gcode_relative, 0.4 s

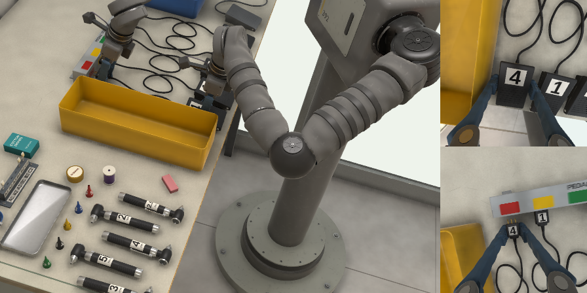R 668 -165 27, 22 -14 -96, -54 -84 0, 22. L 433 14 25, 13 -8 -99, -50 -86 0, 69. Camera 851 1016 1087, -30 -61 -74, -95 30 13

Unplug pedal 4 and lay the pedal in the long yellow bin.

T1 G91 G1 X-4.6 Y1.6 Z84.7 A-0.9 B-1.2 C0.1 S0.0
T2 G91 G1 X-0.1 Y-0.3 Z85.7 A0.0 B0.0 C0.0 S59.0
